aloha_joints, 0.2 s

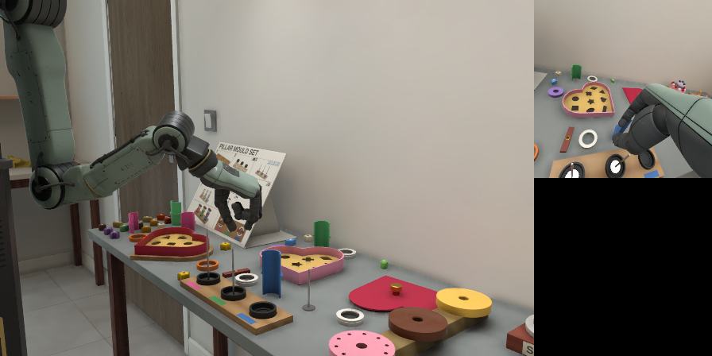R joints 80 0 118 29 -87 -17, 285 -404 968, 22 13 -97, 63 -78 4, 6, tips 20 38 149, 21 74 151, 8 53 89, -13 49 80. Torso joints 745. Base. Camera -575 -1049 1262, 82 55 -17, 55 -83 -1
[1.396, -0.001, 2.064, 0.506, -1.523, -0.304, 0.05, 0.020, 0.038, 0.149, 0.021, 0.074, 0.151, 0.008, 0.053, 0.089, -0.013, 0.049, 0.080, 0.745, 0.000, 0.000, 0.000]

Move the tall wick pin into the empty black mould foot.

[1.345, -0.140, 2.244, 0.408, -1.489, -0.131, 0.05, 0.020, 0.038, 0.149, 0.021, 0.074, 0.151, 0.008, 0.053, 0.089, -0.013, 0.049, 0.080, 0.745, 0.000, 0.000, 0.000]
